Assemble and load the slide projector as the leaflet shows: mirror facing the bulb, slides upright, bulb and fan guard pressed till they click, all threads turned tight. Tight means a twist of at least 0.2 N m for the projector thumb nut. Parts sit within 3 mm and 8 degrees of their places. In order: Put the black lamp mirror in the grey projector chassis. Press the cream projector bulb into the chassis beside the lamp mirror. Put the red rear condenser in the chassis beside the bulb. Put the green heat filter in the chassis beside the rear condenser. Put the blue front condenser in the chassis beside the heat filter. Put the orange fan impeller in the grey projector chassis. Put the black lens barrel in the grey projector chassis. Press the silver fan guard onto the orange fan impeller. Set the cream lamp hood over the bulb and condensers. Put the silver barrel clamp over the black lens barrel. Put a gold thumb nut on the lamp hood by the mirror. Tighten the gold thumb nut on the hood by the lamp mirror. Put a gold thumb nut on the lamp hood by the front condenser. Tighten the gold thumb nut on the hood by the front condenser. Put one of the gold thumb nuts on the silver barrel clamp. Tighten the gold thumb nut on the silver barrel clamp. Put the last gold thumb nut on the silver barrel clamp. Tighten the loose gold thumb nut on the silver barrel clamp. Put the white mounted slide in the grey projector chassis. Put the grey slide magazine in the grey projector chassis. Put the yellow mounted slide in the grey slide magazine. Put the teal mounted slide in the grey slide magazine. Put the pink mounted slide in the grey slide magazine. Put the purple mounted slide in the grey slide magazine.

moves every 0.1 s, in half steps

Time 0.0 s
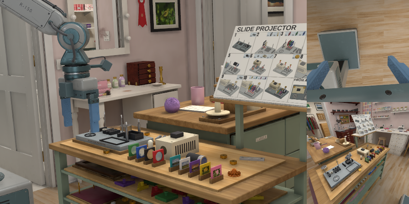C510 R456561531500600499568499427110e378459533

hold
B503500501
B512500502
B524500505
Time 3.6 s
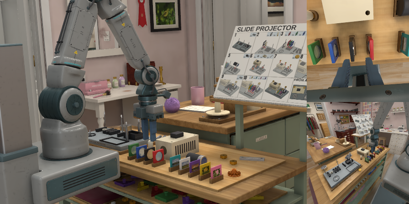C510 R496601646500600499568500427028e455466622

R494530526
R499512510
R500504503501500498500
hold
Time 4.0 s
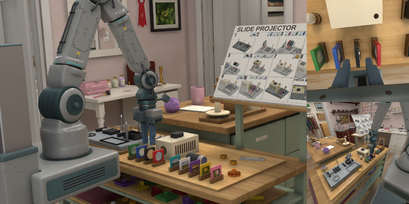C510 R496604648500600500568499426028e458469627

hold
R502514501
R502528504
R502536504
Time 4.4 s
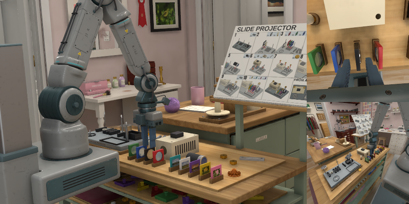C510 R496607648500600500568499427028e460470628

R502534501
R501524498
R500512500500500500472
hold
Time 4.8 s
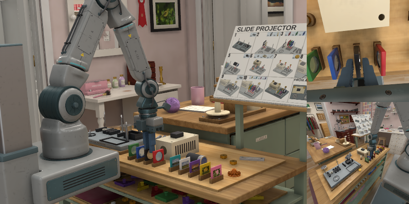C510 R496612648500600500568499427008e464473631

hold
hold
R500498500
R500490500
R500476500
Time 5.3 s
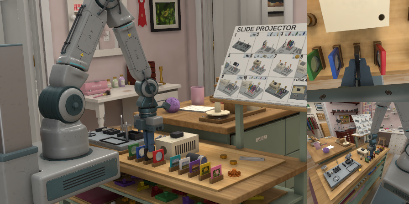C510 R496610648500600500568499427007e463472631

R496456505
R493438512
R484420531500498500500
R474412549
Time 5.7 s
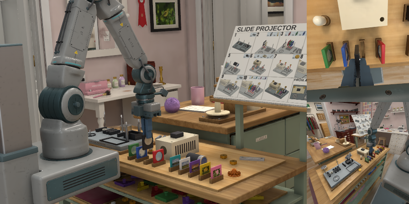C510 R494597653501600500568500427007e453467625

R463412568
R457418582
R453440593
R448464602
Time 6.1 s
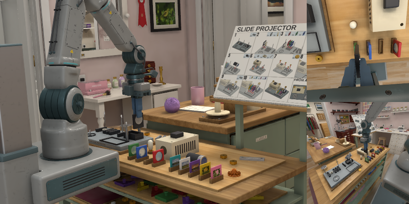C510 R485582670501600500568499427007e443463620

R441486610
R437496615
R438500617
R439500619
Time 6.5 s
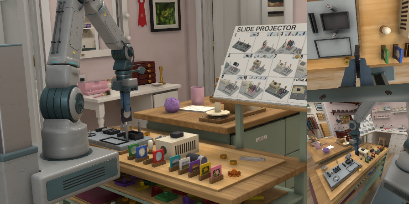C510 R472581693501600499568499427007e441466630

R439500616
R439502616
R439510616
R439520616e475548579
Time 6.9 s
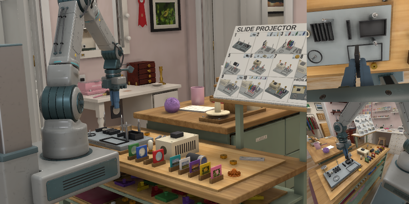C510 R460582717501600500568499427007e438473645

R441530613e474556583
R443538611
R443542611
R444544610
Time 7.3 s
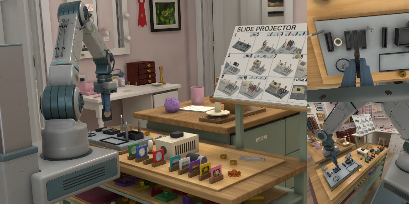C510 R448589740501600499568499427007e433487662

R449544598
R457542582
R473534553
R487524528
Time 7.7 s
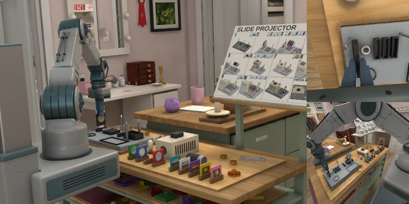C510 R440597755502600500568499427007e430501675

R497510510
R499502502502500501500
hold
hold
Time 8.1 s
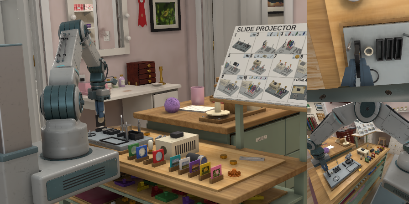C510 R439598756501600501568500427007e430503676

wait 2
R503502500
R503506500
R502510501498502499500
R500512500
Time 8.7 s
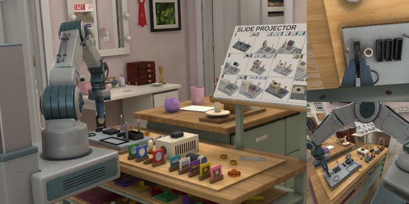C510 R440599756501600500568499427007e430504676

R500512500
R500512500
R500512500
R500514500
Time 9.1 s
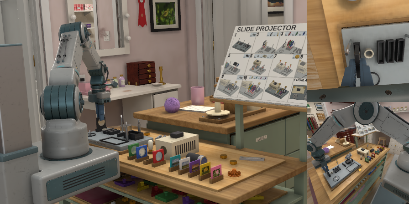C510 R439602756501600500568499426007e430505677

R501512498
R501510498
hold
R500502500
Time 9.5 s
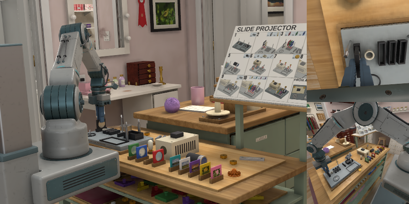C510 R440604756501600500568499427007e430506677

hold
hold
R500500500500500500510
R500498500500500500506
R500488500
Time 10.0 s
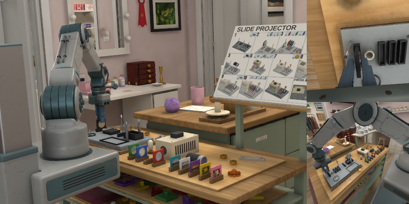C510 R440604756501600500568499427013e430506678

R503476497
R513462485
R527454465500500500505
R547454438
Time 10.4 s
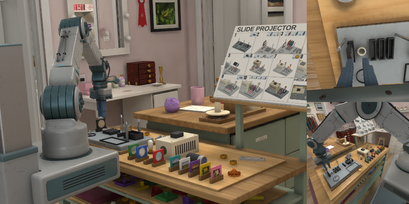C510 R443596751502600500568499427018e431500674

R565460414500500500505
R575468399
R579472394500500500508
R577480393
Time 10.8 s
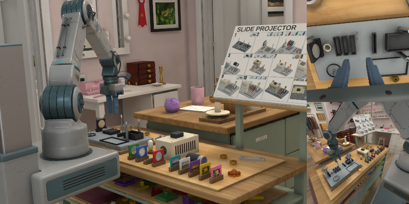C510 R459590731501600501568500427030e437485661

R580488392499500502508
R580498392
R580506392
R578520395498500499500
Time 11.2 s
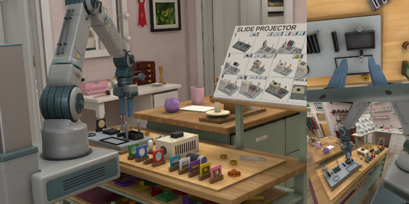C510 R475590709500600500568500427038e444476648

R576534397
R575548401
R573556404500500500503
R565558414
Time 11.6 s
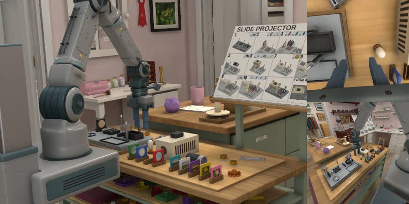C510 R490600689501600500568500427041e453475643

R555556426
R535542449
R519528474
R505514491
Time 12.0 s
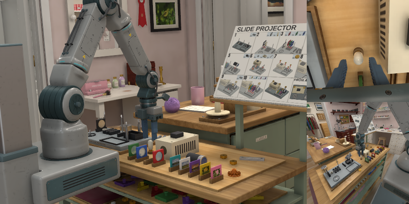C510 R497608679501600500568500427041e461477643

hold
hold
hold
R500512500
R501526498
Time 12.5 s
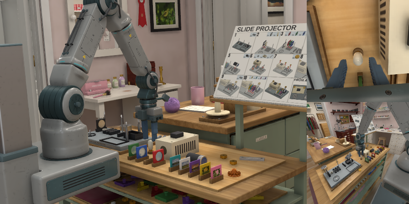C510 R497609679501600500568499427041e461478643

R501536498
R500534500
R500524500
R500512500501500498460
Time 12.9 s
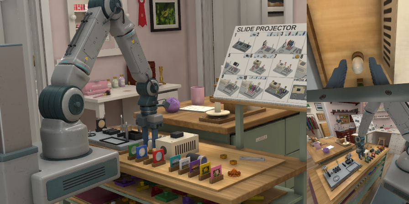C510 R497616679501600500568499427041e464482647

hold
hold
hold
R500498500
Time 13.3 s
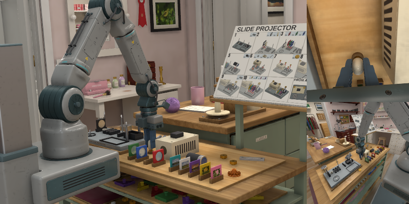C510 R497616679501600500568499427019e464482647

R500488500
R497476500
R489458504500492500500
R474444512497482500500
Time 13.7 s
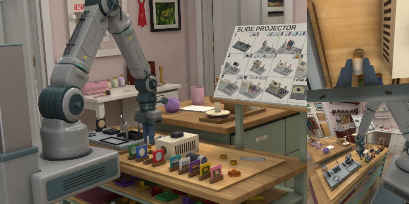C510 R495610680501600501571499429019e462479645

R447436526497466500500
R421436538500448500500
R403442549500436500500
R400450560500430500500
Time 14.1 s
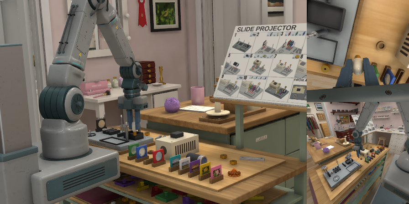C510 R479597688502600500592499460019e451472639

R406466578499428502500e463498510
R414480592499426502500
R423494607499428502500
R432504615502432501500
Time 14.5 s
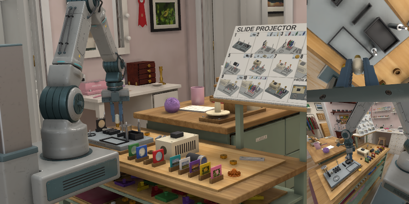C510 R462594708501600499599499510019e446474644

R441514620502440501500
R447518622503446500500
R452522625503448500500
R454524623502450501500
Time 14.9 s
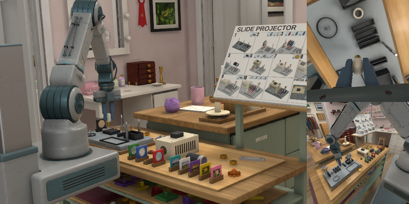C510 R451597733501600500588499548019e446485659

R460526613500456500500
R466528597501462498500
R477524564503474500500
R487518534502486501500
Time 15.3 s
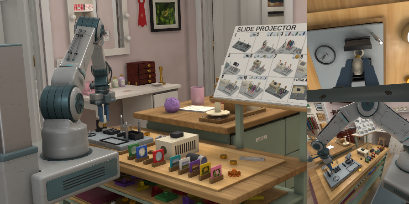C510 R444603750501600500574499567019e445500672

R498510512
R500504503
hold
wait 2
R501504498
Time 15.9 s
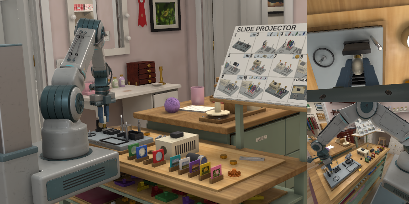C510 R444603751501600500573499568019e445502674

R501508498501500498500
R501512498
R500512500
R500512500
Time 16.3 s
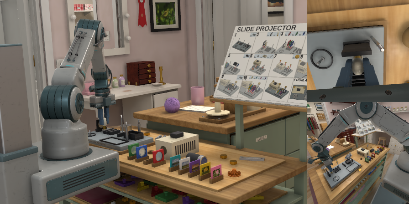C510 R444606751502600501573498568019e445503674

R500512500
R500512500
R500512500
R500512500
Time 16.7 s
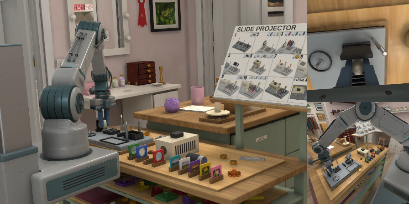C510 R444608751502600501573498568019e445504675

R501512498
R501516498
R501520498
R501524498
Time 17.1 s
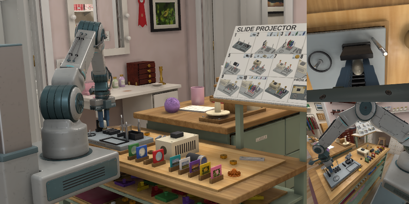C510 R444608751502600501573498568019e445504675

hold
hold
R501516498
R501512498
R501506498
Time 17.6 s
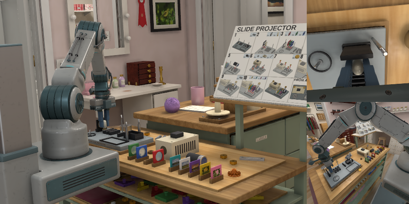C510 R444608751502600501573498568019e445504675

R501502498
R501498498
R501496498
hold
hold
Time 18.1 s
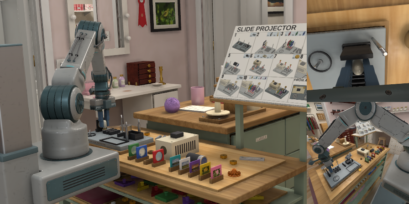C510 R444608751502600501573498568019e445504675

R501496498498500499510
hold
R500490500500500500500
R501480498500502500500
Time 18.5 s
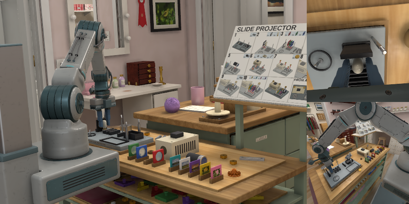C510 R444607751502600501573498568029e445504675

R510462482500508500500
R521452460500516500500
R538452430500528500500
R549460405499538502500
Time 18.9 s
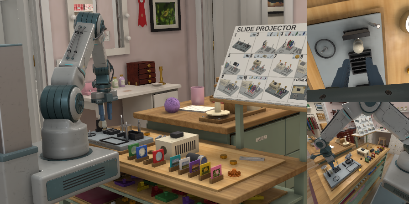C510 R448599743502600501580498559029e446494668

R559464390499544502500
R561466384500546500500
R564470381500548500500
R564474381497548500500
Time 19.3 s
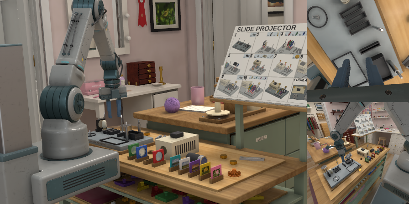C510 R461592720502600501595498531029e448479651

R564482381497548500500
R564490381498548499500
R565496380500548500500
R567500381500548500500
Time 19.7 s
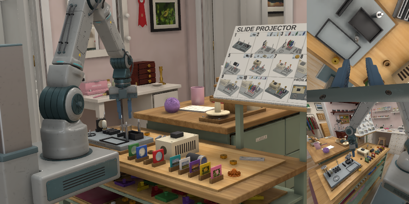C510 R474589696502600501600498497029e449470636

R565506382499548502500
R562512383497548500500
R562520383498548499500
R562528383500548500500
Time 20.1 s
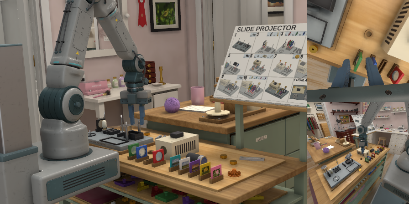C510 R487592672502600500593499463029e451467626

R564532384500548500500
R561534387500546500500
R555534397498542499500
R548534409498536499500
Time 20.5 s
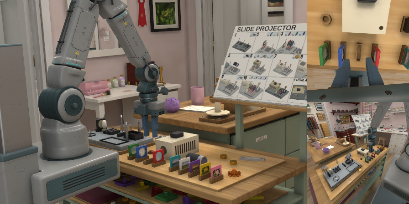C510 R499599648501600500576499435029e457467622

R533530439498524499500
R519522469500514500500
R506512490
hold
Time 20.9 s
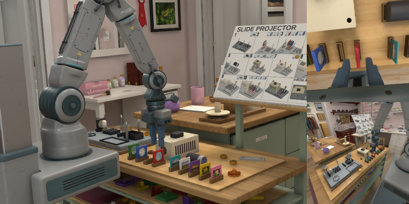C510 R504604640501600500568499426029e463469621

hold
hold
R500514500
R500528500
R497538500
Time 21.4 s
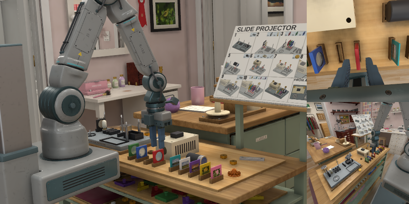C510 R504606640501600500568499427029e465470623

R499534502
R498524499
R500510500500500500471
R500502500
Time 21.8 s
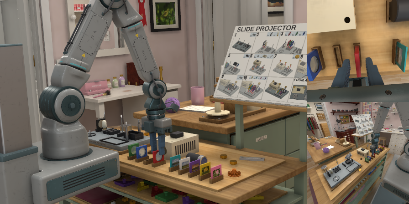C510 R504612640501600499568499427024e469473625

hold
hold
R500498500
R500486500
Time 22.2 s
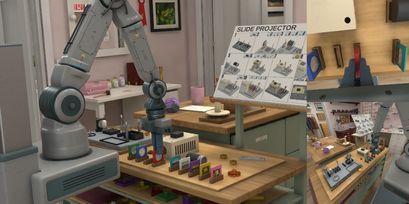C510 R504611640501600499568499427007e469473625

R499470502
R494450513
R485438530
R471434556
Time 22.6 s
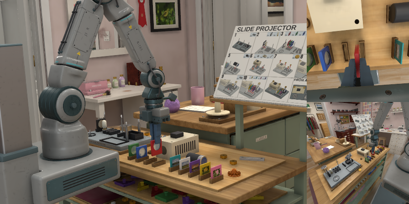C510 R502601644501600500568499427007e461468622

R457436582
R447438600
R445440605
R444444607
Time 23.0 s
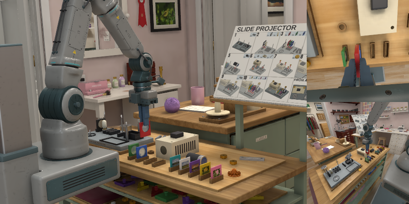C510 R491588664502600499568498427007e449465622

R444450610
R441464613
R439478616e482514550
R439490619
